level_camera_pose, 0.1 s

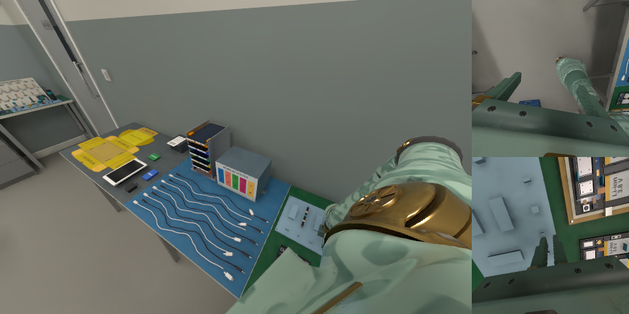R 375 702 280, 10 99 -7, -53 0 -85, 12. L -489 369 -108, 0 100 0, 79 0 62, 110. Base. Camera 1657, 0 62 78, 100 0 0
R594676320510599493447500415012 L378592223500600500579500562110 B500500500

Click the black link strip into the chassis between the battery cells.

R592676334507600496447500415012
